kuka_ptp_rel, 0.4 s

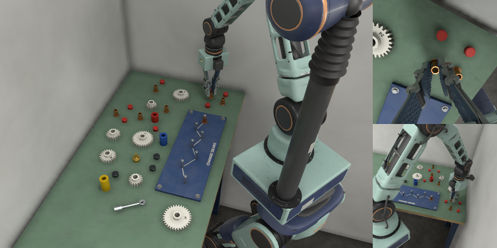R joints 11 28 5 115 -4 37 8, 462 -54 52, 0 0 -100, -21 -98 0, 14. Torso joints 363. Camera -399 715 992, 57 -43 -70, -59 -81 2

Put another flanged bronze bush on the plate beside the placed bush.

PTP_REL {A1 -3.41, A2 -10.41, A3 4.19, A4 7.19, A5 -0.41, A6 2.92, A7 -3.22}
GRIP(0.2)
